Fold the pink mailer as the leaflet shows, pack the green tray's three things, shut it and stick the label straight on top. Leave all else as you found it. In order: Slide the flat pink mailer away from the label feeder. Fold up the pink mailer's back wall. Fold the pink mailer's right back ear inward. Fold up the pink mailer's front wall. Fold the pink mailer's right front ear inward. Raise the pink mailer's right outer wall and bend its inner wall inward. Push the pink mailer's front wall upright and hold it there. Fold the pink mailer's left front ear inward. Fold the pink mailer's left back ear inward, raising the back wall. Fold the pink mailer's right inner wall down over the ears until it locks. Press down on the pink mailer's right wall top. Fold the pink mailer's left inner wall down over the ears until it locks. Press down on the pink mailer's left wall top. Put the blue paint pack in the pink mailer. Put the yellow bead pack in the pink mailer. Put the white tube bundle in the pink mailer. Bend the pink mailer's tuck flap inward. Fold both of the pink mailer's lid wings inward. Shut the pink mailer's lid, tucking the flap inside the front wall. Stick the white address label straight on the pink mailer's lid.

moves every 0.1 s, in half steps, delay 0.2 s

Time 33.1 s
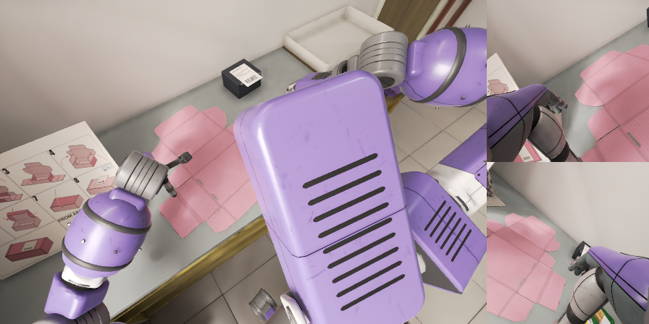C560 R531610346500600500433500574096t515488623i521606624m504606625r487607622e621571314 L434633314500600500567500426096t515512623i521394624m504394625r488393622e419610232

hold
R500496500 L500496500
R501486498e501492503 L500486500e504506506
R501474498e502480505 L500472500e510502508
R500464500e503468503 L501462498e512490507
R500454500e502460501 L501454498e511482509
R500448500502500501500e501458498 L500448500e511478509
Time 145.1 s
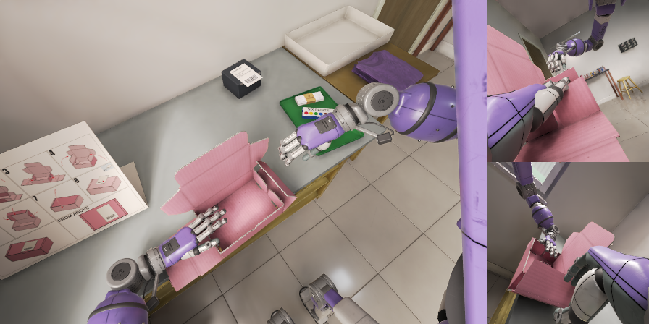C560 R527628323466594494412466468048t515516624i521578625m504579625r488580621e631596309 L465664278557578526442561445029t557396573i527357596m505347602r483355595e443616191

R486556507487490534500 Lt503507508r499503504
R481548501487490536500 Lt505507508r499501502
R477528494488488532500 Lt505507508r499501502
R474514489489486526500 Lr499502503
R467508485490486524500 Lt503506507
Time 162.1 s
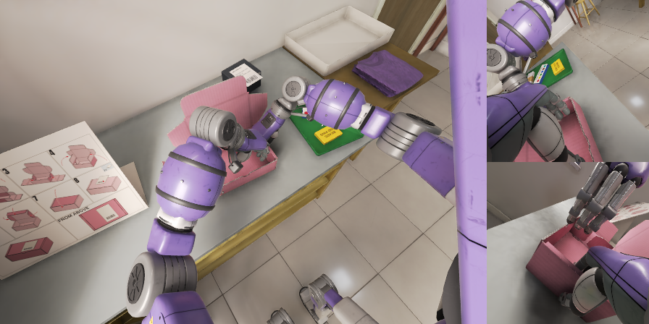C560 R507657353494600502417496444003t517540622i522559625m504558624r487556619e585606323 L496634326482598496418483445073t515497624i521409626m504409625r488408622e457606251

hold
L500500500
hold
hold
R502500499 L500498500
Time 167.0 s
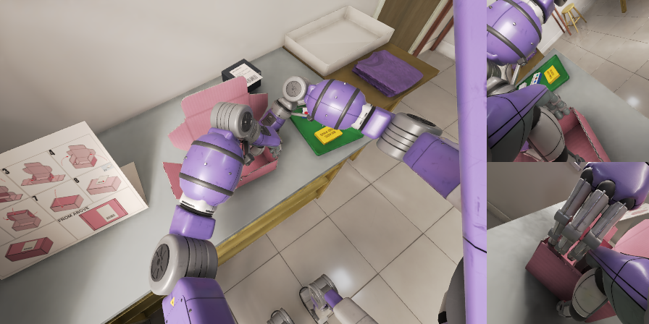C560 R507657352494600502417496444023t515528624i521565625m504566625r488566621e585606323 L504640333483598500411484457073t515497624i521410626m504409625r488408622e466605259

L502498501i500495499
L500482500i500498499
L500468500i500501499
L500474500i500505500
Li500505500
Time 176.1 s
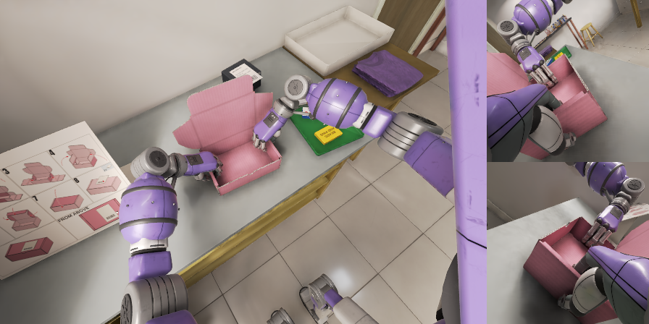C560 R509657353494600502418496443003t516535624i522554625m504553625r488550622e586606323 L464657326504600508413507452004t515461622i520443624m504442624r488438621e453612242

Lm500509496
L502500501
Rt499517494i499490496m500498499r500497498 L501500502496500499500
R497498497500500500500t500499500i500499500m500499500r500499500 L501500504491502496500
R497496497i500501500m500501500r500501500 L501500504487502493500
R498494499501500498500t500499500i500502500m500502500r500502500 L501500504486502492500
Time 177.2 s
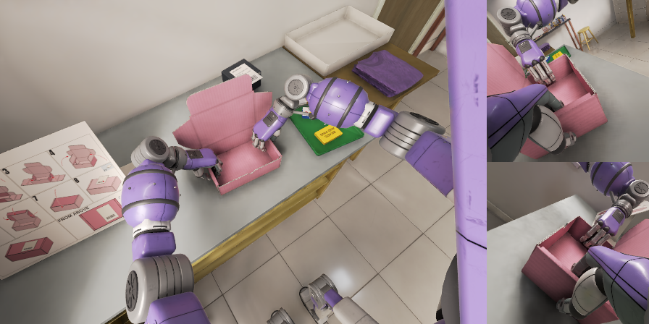C560 R509656353496600503415498447011t515531624i522557625m505556625r488553622e587606323 L464657327509599494413506452004t515461623i521443624m504442623r488440620e456606251

R503462495503510497500t500484500i500518500m499518500r500517500
R501442488t500484500i499518500m499519500r500520500
R494424476t500487500i499515500m500517500r500515501
R484432459501500498500r499513500
R467460442502498492500
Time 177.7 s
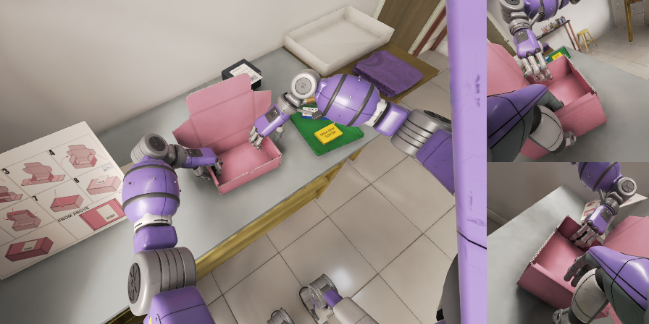C560 R510648352498600505409500459055t515511624i521582625m504581625r488578622e593604323 L464656327510599492412505452004t515461623i521443624m504442623r488440620e457604253

R454480428505498487500e469490508
R449486425508498486500
R451484427508498486500
R449482425507496487500
R461484444506498491500
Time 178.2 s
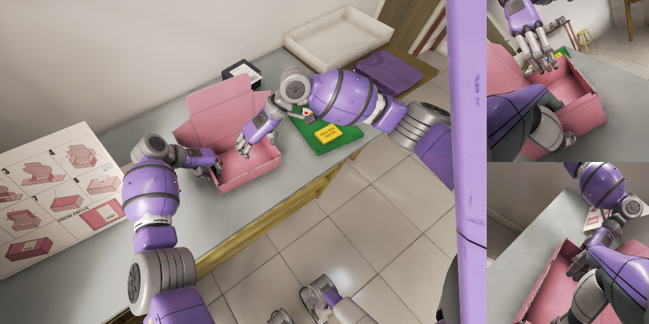C560 R501637337506599510409509459073t515503624i521591625m504590625r487591622e588600326 L464656327510599492412505452004t515461623i521443624m504442623r488440620e457604253

R482492473
hold
hold
hold
R462502486501498498500
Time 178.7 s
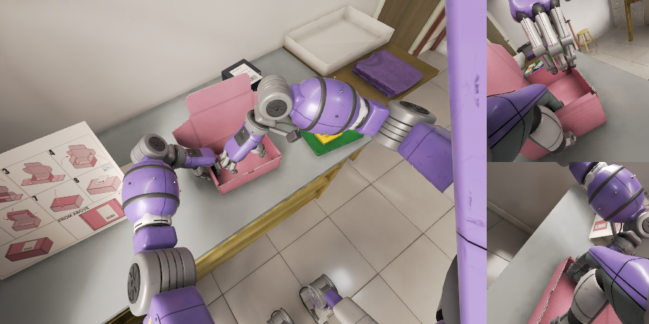C560 R494634326512598514411517458073t515503624i521591625m504590625r487591622e579600326 L464656327510599492412505452004t515461623i521443624m504442623r488440620e457604253

R428506473501496496500 Lt500476489r500502500
R430508474502496494500
R455512484503498497500
R477514492502498499500
R494518498 Lr501503499
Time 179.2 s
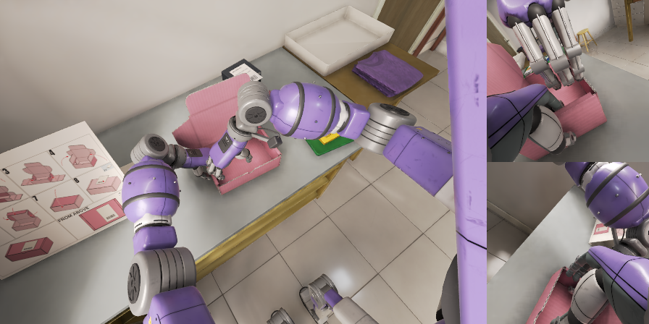C560 R483635322515598515412520456073t515503624i521591625m504590625r487591622e568599324 L464657327510599492412505452004t515461623i521443624m504442623r488441621e457604253

R500520500
R502520501
R504518501
R505522503 Lt500481492i499510496m501506498r500502499
Lt500493498i500503499m500502499r500501500
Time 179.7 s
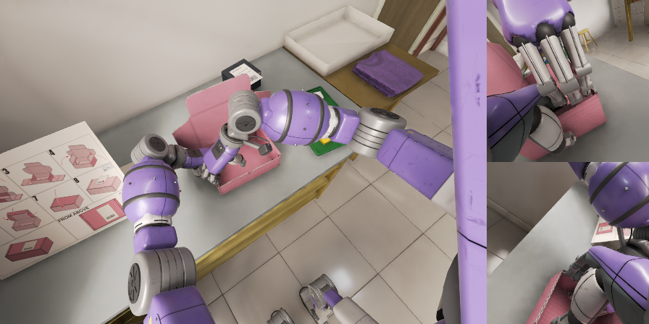C560 R480639321515598516413520456072t515503624i521590625m504590625r487591622e565601323 L464657327510599492412505452004t515461623i521443624m504442623r488441620e457604253

R507520504 Lt500501500i500499500m500499500r500499500
Lt500501500i500499500
Ri501502501 Lt500501500i500498500m500498500r500498500
Lt500502500i500498500m500498500r500497500
Lt501506500i500495500m500495500r500495500
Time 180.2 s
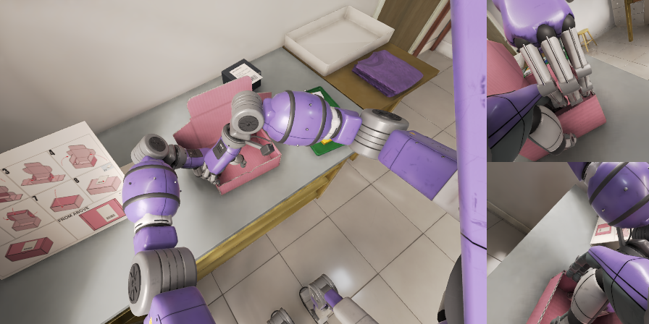C560 R480639321512598515412518455072t515503624i520590625m504590625r487591622e566602323 L465657327510599492412505452008t514464623i521441625m504441624r488440621e457604253

Ri501503500 Lt501508500i500495500m500495500
Lt500506501m500496501r500497501
Lt500503501i500498501r499498501
hold
hold
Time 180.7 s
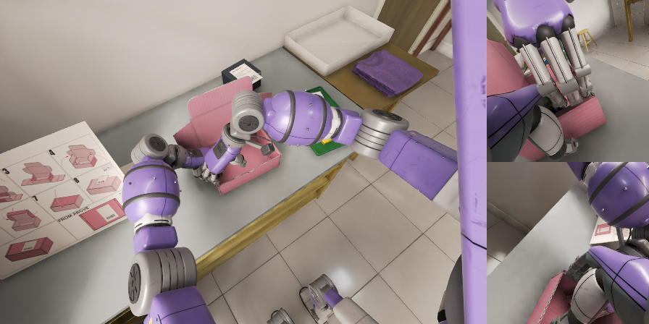C560 R480639321512598515412518456072t515503624i521590625m504590625r487591622e566602323 L465656327510599492412505452021t515471624i521435625m504435624r488435621e457604253

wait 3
R505526503i501503500
R507530504
R509532504
R509534504
hold
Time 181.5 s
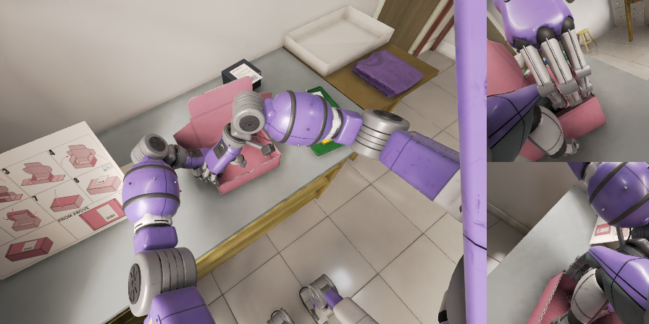C560 R480640321511598514412517455073t515503624i521590625m504590625r487591622e566602323 L465656326510599492412505452022t515472624i521434626m504434625r487434622e457604253

hold
Ri501503501
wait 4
L495502503
hold
Ri501503500
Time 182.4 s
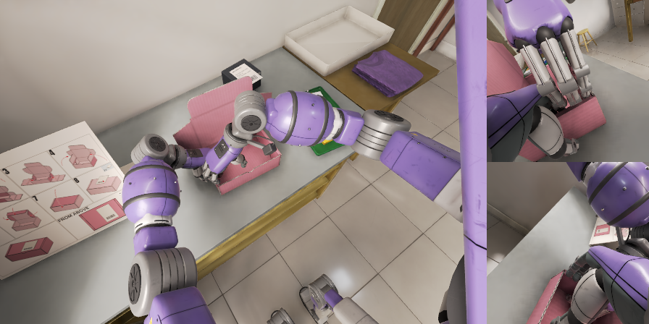C560 R481640321510599514412516455073t515503624i521590626m504590625r487591622e567602323 L465656326510599492412505452022t515472624i521434626m504434625r487434622e457604253

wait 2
R504526501
R500520500i501503500
R498508499
R501496498 L498502501
R501480498
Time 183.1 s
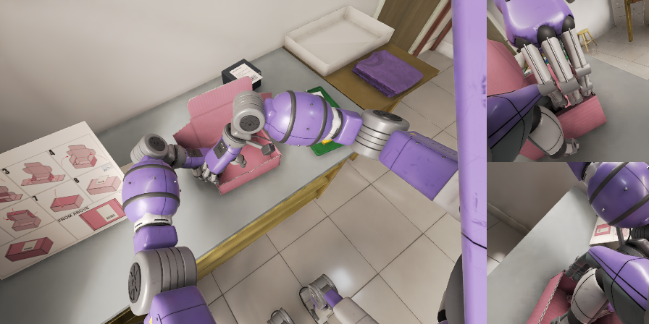C560 R480640321512598514412517455072t515503624i521590626m504590625r487591622e566602323 L464657327510599492412505452022t515472624i521434626m504434625r487434622e457604253

R498466499
R500474500i499498500
hold
hold
Ri500499500
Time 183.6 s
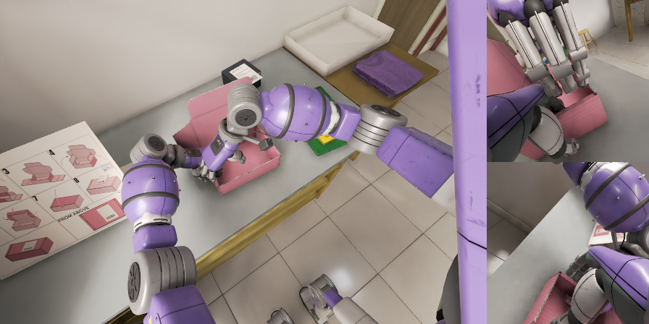C560 R480634321515598516413521456074t515503624i521592626m504590625r487591622e564599324 L464657327510599492412505452022t515472624i521434626m504434625r487434622e457604253

R501500502499502502500 Lt500503500i500498500m500498501r500497500
R514502518494510507500e525500507 L501498498507500506500t500507500i500493500m500493501r500493500
R526504534489518512500 L501498498516500510500
R533504541486520513500 L503496497519500513500m500496500
R535504548488524515500 L503496495518500511500
R537506557490528516500r495493501 L502498492514500508500
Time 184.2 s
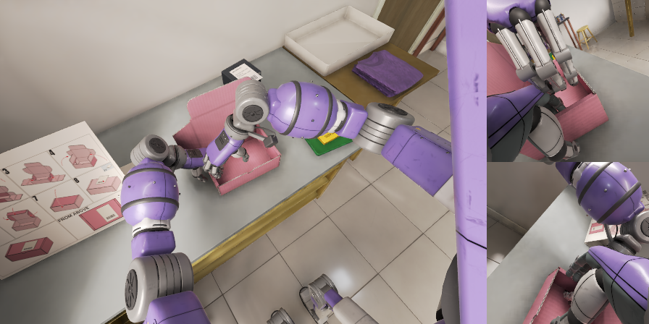C560 R483635324512599511409515461073t515503624i521591626m504590625r489594621e569600325 L464656327506600497412504452033t515477624i521429626m504429626r487428622e455606250

R534508560490530514500r491489502 L503498490509500504500
R523504554496526507500m498499501r488486503 L501498488507502504500
Rm498500501r495493501 L502492494510500503500
Rm499500500r500500499 L501476496505500503500
Rr501502500 L501456498e483486494
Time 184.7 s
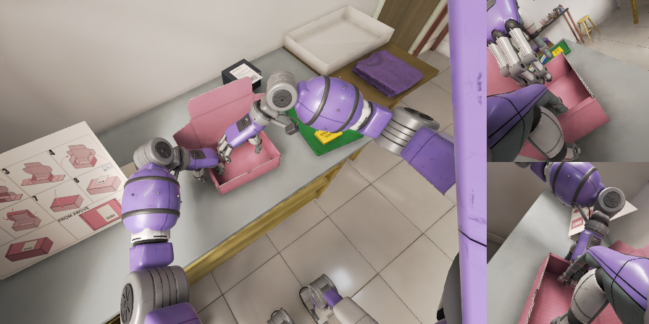C560 R490635333500600500403500475073t515503624i521591626m505591625r487590622e583603324 L464655327499600502413501450036t515479624i521428626m504428626r487427622e453609245

Rr501502500 L493434504e481470503
L482422508500498500500
L473430501493488496500
L470450490487476493500
L462466480486470490500
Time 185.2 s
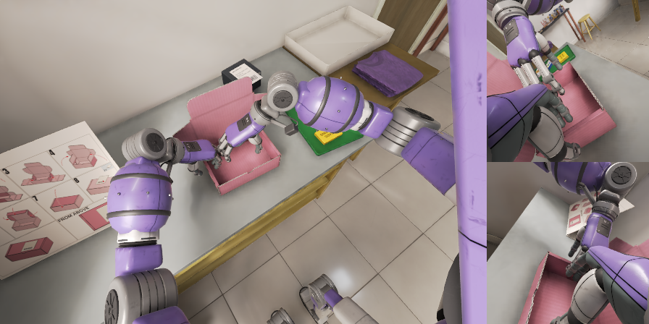C560 R490635334500600500403500477073t515503624i521591626m504591625r487591622e583603324 L462641327497600504414500449036t515479624i521427626m504428626r487427622e449604244

R500500500 L461478473487472488500
L474490481492482492500
L491496494497494497500
L500500500
hold
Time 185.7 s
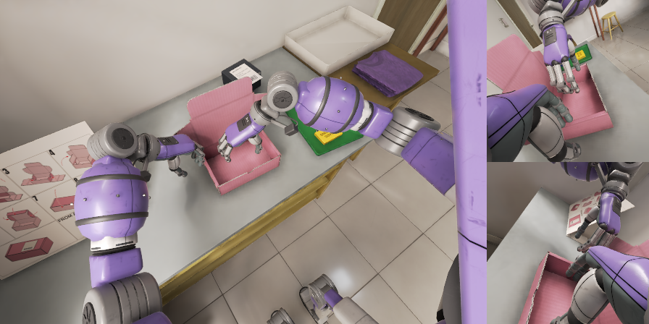C560 R490636334500600500403500477073t515503624i521591626m504591625r487591622e583603324 L454633322506600494427500432036t515479624i521427626m504428626r487427622e445601241

hold
hold
L501500498
L502500499
hold
hold
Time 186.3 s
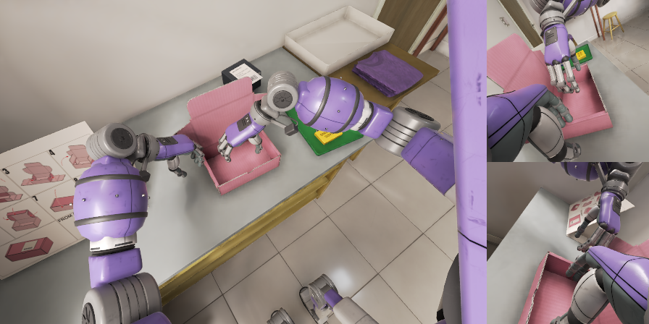C560 R490636334500600500403500477073t515503624i521591626m504591625r487591622e583603324 L454633322506600494427500432036t515479624i521427626m504428626r487427622e445601241

R518502517500516500500t500504500i500498500m500497500r500498500 L493498496495488495500t500496500i500504500m500504500r500503500
R537504532500532500500t500507500i500496500m500495500r500495500 L485494494490474489500t500494500i500506500m500506500r500505500
R546506537500536500500i500496500m500495500 L483492495487470486500i500506500r500505500
R548506537500538500500t500505500i500496500m500495500r500495500 L481492495488468484500t501492498i500505499m500503499r500504500
R546504537500536500500i500496500r500496500 L481492495489470485500t500499500i500501500m500501500
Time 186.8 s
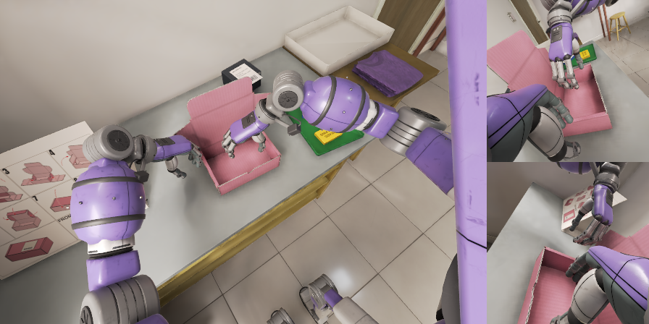C560 R494636337500600500401500488067t515506624i521589626m504588625r487589622e587603324 L453632321510599491433500426030t515476624i521431626m504431626r487430622e444601240

R546504537500536500500t500503500i500499500m500499500 L481494493491470485500
R546504537500536500500t500511500i500496500m500498500r500499500 L481494493491468485500
R546506537500536500500t500502500i500499500m500499500 L483494494494468484500
R546506539500538500500t500497500i500499500 L481494493494470484500
R546504539500538500500 L482494491494470482500
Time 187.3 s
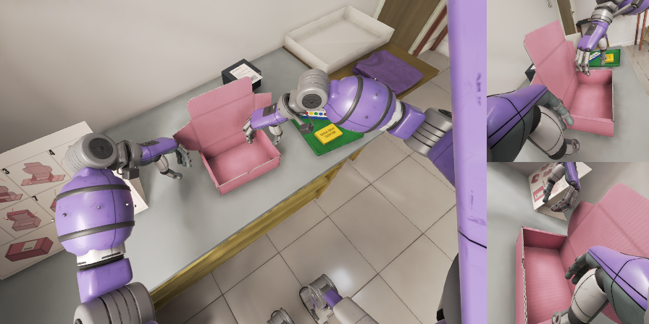C560 R507637347500600500403500523055t515514624i521584626m504583625r487583622e600603322 L449630319528595487458500409024t515473624i521434626m504434626r487434622e442602237

R546504539500538500500 L482494491494468482500
R546504537500536500500 L482494491496468483500
R544506536500536500500 L482494491498470483500
R546506539500538500500e526490494 L482494491499470481500
R546506537501536498500 L482494491501470482500
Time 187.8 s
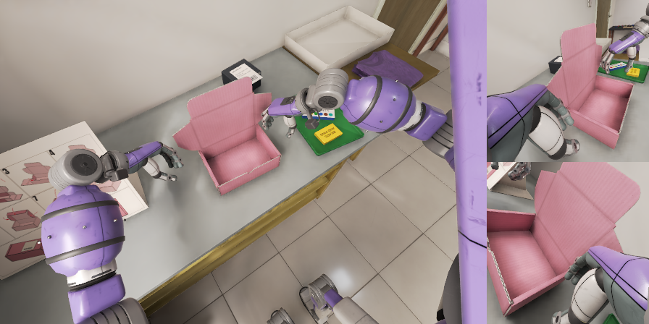C560 R519638357500600500416500555057t515511624i521583626m504583625r487583622e609602320 L444628317546589493485500401024t515473624i521434626m504434626r487434622e441605230

R546504537501536498500 L482494491501468482500e492512461
R546504537500536500500 L482494489501468482500
R548506539500538500500 L484494490502470484500
R546504539500538500500 L491496496503482490500
R546504539501538498500
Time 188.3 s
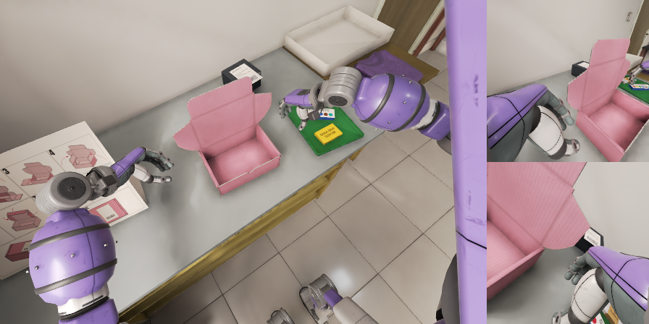C560 R531640367500600500440500580057t515511624i521583626m504583625r487583622e615600318 L440626316560579509514500401024t515473624i521434626m504434626r487434622e439608221

R546506537501536498500
R546506537500536500500 L500500500
R544504536500536500500
R546504539500538500500
R546504539500538500500
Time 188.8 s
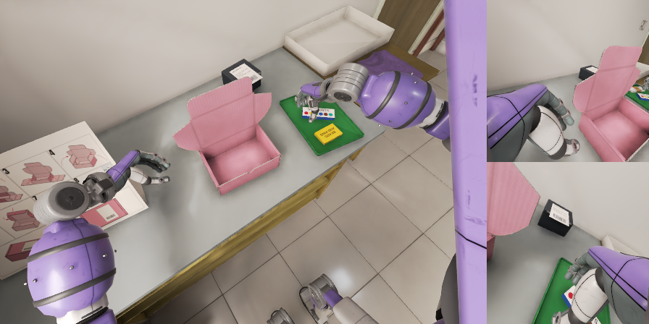C560 R544641377500600500470500595057t515511624i521583626m504583625r487583622e617600317 L439625315563577514522500403024t515473624i521434626m504434626r487434622e439610218

R544506536501536498500
R546506537501536498500
R542504536502534501500e493496504
R527502524502522501500
hold
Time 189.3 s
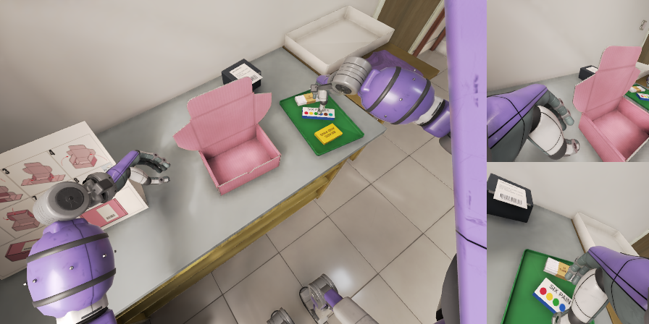C560 R556642387500600499505501600057t515511624i521583626m504583625r487583622e616601318 L439625315563577514522500403024t515473624i521434626m504434626r487434622e439610218

hold
hold
R500538500i500499500
R499574498
R499582498
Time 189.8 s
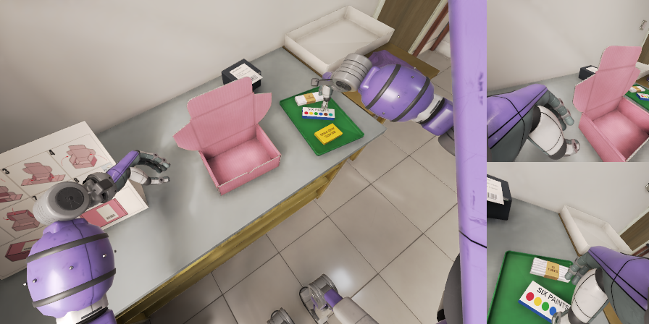C560 R560643390500600500514500599057t515511624i521583626m504583625r487583622e615600318 L439625315563577514522500402024t515473624i521434626m504434626r487434622e439609218

R500560500
R500532500
R500512500
hold
Rt500503500i500497500m500497500r500497500
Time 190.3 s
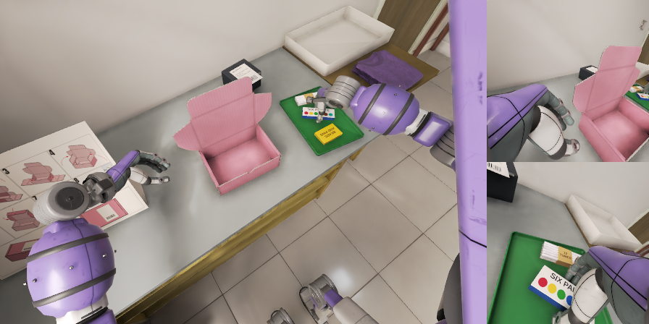C560 R559658390500600500514500599056t515511624i521582626m504583625r487583622e613606316 L439625315563577514522500402024t515473624i521434626m504434626r487434622e439609218

Rt500505500i500495500m500495500r500495500
Rr500495500
Rt500505500i500495500m500495500r500495500
Rt500504500i500495500m500495500r500495500
Rt500504500i500494500m500495500r500495500
Rt500504500i500494500m500495500r500495500
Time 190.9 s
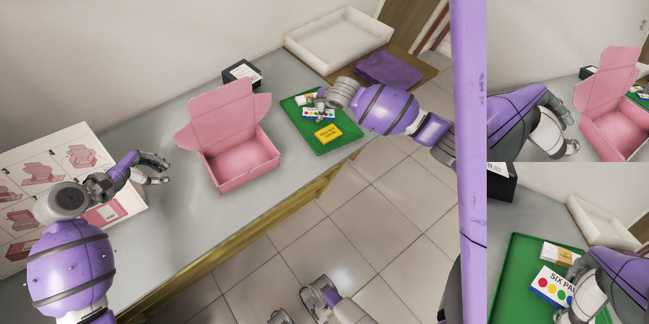C560 R559658390500600501514499599046t515516624i521578626m504576625r487577622e613606316 L439625315563577514522500402024t515473624i521434626m504434626r487434622e439609218

Rt500504500i500494500m500495500r500495500
Rt500499500i500494500m500501500r500495500
Ri500493500m500501500r500494500
R501504498t500505499i500497499m500498499r500499500
Rt500513498i500496498m500496499r500499499
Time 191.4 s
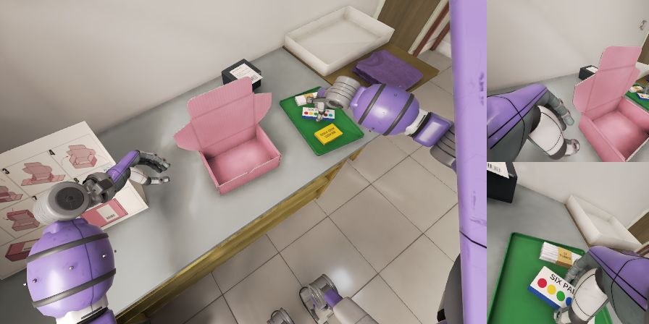C560 R559658390500600501514499599041t516516624i521572626m504572625r487570622e614606316 L439625315563577514522500402024t515473624i521434626m504434626r487434622e439609218

Rt500519497i500494498m500495499r500498499
Rt500516497i500492498r500498499
Rm500496499
Rt500515498
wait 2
R497470495
R492438490
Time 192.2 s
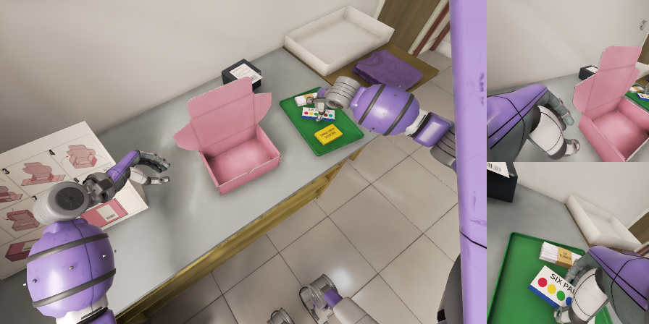C560 R560658390500600500514500599037t516519624i521571625m504571625r487570622e614606315 L439625315563577514522500402024t515473624i521434626m504434626r487434622e439609218

R483430479500490500500e514472510
R470448463500478500500
R455456451500472500500
R439462439498472499500
R429468432498472499500
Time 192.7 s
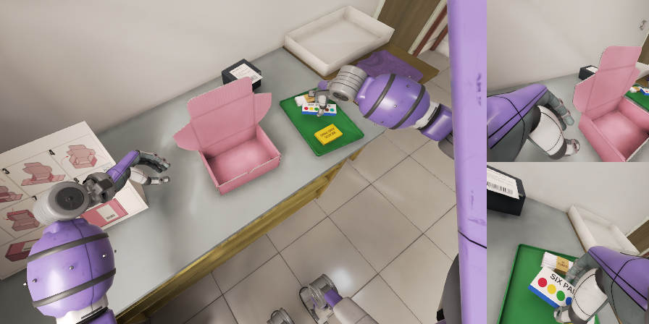C560 R556646386500600501507499600037t516519624i521571625m504571625r487570622e617602317 L439625315563577514522500402024t515473624i521434626m504434626r487434622e439609218

R422474428500472500500
R420482434500474500500
R422488441498474499500e462510513
R420494448498472499500e458510512
R423498455500474500500e454512509
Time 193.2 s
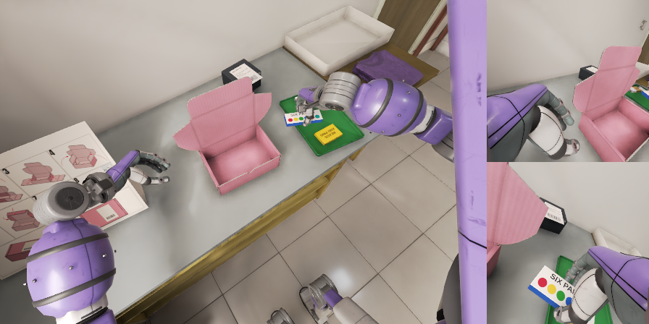C560 R537638368500600501481499598037t516519624i521571625m504571625r487570622e612604318 L439625315563577514522500402024t515473624i521434626m504434626r487434622e439609218

R422500457500474500500
R422500457500474500500
R422500457499474502500
R420500457499472502500t499515497r501498500
R420500457500472500500
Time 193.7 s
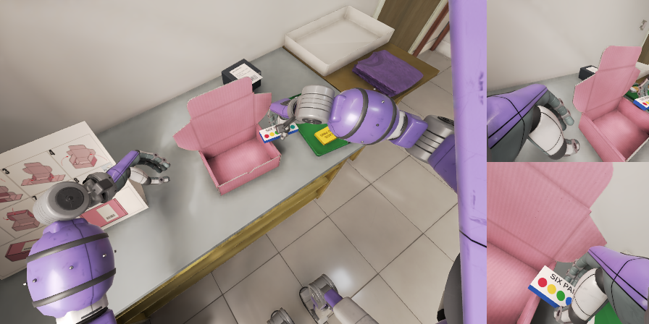C560 R516638355501600500457500591037t516519624i521571625m504571625r487570622e599607320 L439625315563577514522500402024t515473624i521434626m504434626r487434622e439609218

R418502456500476500500
R414514457500486500500e431510497
R415524460e426512491
R445520473e451510491
R482508491499500502500
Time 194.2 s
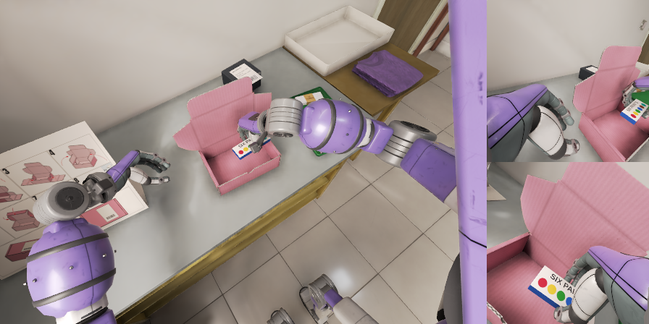C560 R494639344500600500439500579037t515519624i521571625m504571625r488570622e582610320 L439625315563577514522500402024t515473624i521434626m504434626r487434622e439609218

hold
R502500501
hold
hold
R500528500
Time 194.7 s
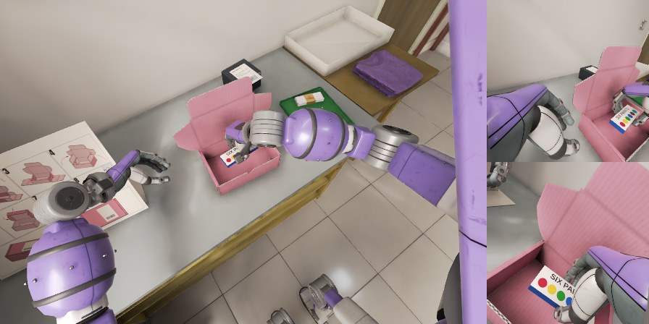C560 R487641340500600500439500579037t515519624i521571625m504571625r488570622e576611319 L439625315563577514522500402024t515473624i521434626m504434626r487434622e439609218

R500558500
R500568500
R500560500
R500548500
R502536501t500511498i499494499m500497499
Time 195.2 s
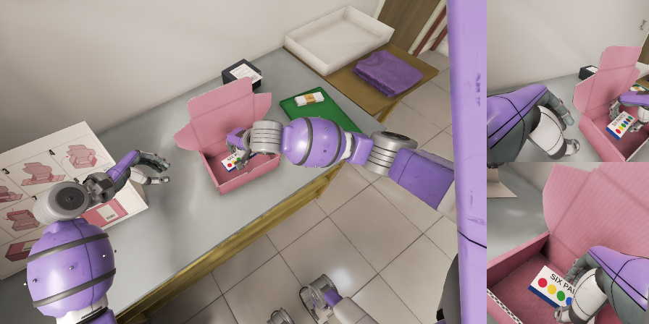C560 R487651340500600500439500579037t515519624i521571625m504571625r488570622e577615317 L439625315563577514522500402024t515473624i521434626m504434626r487434622e439609218

R502518501t500504500i500498500m500499500r500499500
R500506500t500499500i500501500m500501500r500501500
Rt500499500i500501500m500501500r500502500
Rt500498500i500502500m500502500r500502500
Rt500498500i500502500m500503500r500503500
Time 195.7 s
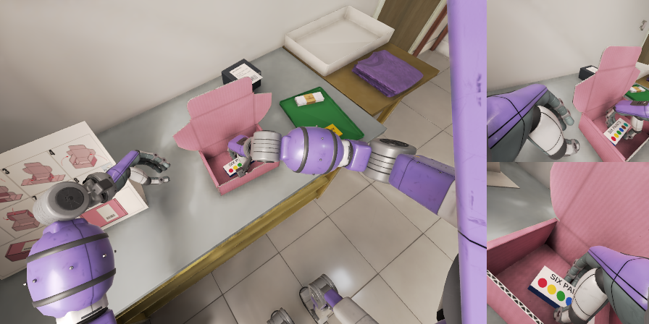C560 R487659340500600500439500579039t515518625i521572625m504571625r488570622e577618315 L439625315563577514522500402024t515473624i521434626m504434626r487434622e439609218

Rt500496500i500505500m500505500r500506500
Ri500506500m500505500r500507500
Ri500506500
Rr500502500
Ri500503500
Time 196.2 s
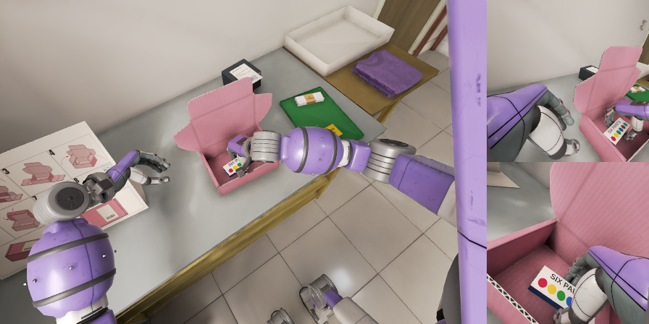C560 R487659340500600500439500579047t515515624i521577625m504577625r488578622e577618315 L439625315563577514522500402024t515473624i521434626m504434626r487434622e439609218

hold
Rt499498500i500501500
Ri500499500
Rt499500500i500498500
Rt500505500m500499500
Rt501510499i500496500m500498500
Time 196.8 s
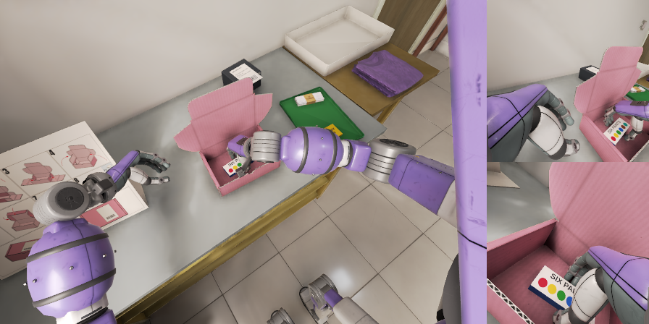C560 R487659340500600500439500579051t515513624i521580625m504578625r488579622e577618315 L439625315563577514522500402024t515473624i521434626m504434626r487434622e439609218

R500496500t501514498i500494499m500497499
R500466500t501511499m500498500
R500432500t500502500i500498500m500497500r500492500e496472522
R500422500t499496501i500501501m500499501
R507430504t500497500m500499500r500495500
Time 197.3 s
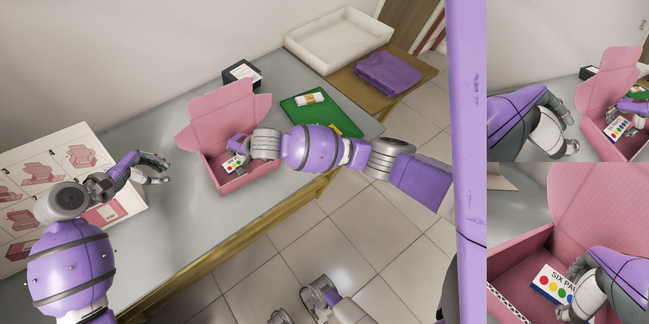C560 R487654340500600500439500579039t516522624i521576625m504576625r488579622e577617315 L439625315563577514522500402024t515473624i521434626m504434626r487434622e439609218

R539446518500502500500t500501500i500500499m500501500r500503500
R574458534501504498500t500499500i500501500m500503500r500508500
R590474544501504498500t500492500i500508500m500509500r500512500
R584490544498504499500t500486500i500513500m500512500r500513500
R581498546498504499500t500488500i500509500r500509499
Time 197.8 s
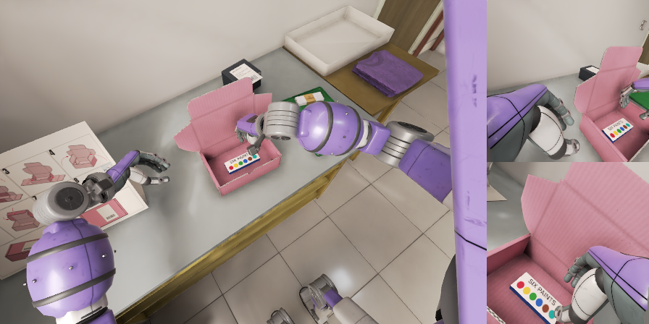C560 R497638345500600501440499580043t515519624i521578625m504577625r488578622e583610320 L439625315563577514522500402024t515473624i521434626m504434626r487434622e439609218

R578500543500504500500r500504499e573478498
R578500543500504500500t500497500e571474496
R576498542500504500500e566474492
R578500543500506500500e565474490
R580500543
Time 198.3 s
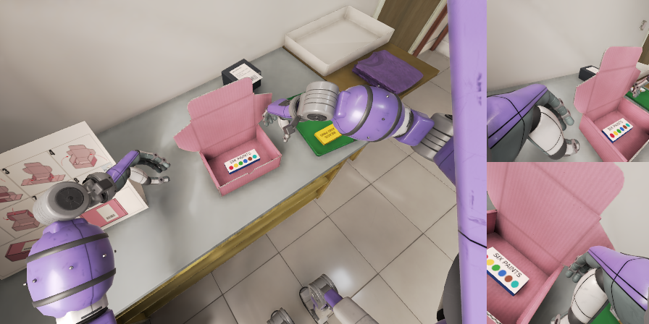C560 R519638357500600500443500582067t515506624i521588625m504588625r488589621e603605320 L439625315563577514522500402024t515473624i521434626m504434626r487434622e439609218

R586504535500504500500
R594510526501506498500
R599516517501506498500
R607520511500506500500
R607522503500504500500
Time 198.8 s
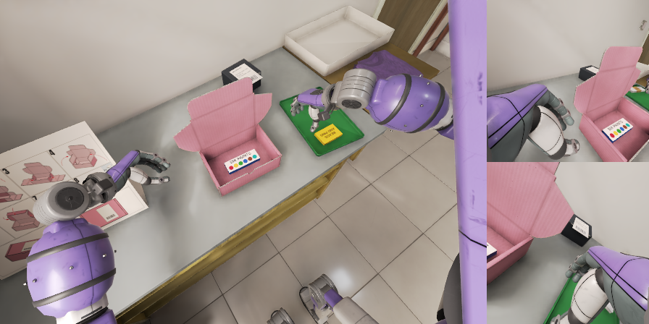C560 R542639366501600500447500585068t515505624i521588625m504588625r488589621e622597316 L439625315563577514522500402024t515473624i521434626m504434626r487434622e439609218

R603522500500504500500
R564514500
R522504502
hold
hold
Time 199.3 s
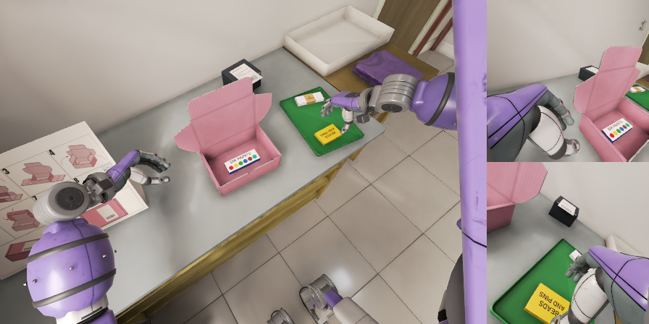C560 R565644367500600501450500586068t515505624i521588625m504588625r488589621e640581307 L439625315563577514522500402024t515473624i521434626m504434626r487434622e439609218

R499536498
R497568495500502500500
R499574496
R501556498
R501534498
